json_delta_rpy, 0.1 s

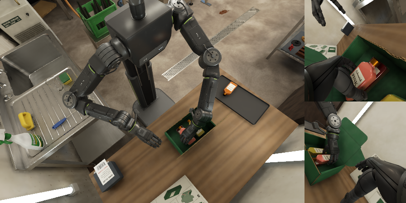R 424 -292 172, 32 11 -94, 89 29 34, 81, tips 13 -11 103, 18 89 104, 4 90 105, -11 90 102, -24 88 86. L 528 -119 47, 14 -1 -99, 7 100 0, 65, tips 12 -1 104, 18 -78 105, 3 -78 105, -11 -78 102, -23 -79 90. Base. Camera 584 -332 945, -38 21 -90, 65 75 -10

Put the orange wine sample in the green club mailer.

{"left": {"position": {"x": -0.1, "y": 0.1, "z": 8.1}, "rotation": {"roll": 0.0, "pitch": 0.1, "yaw": 0.5}}}
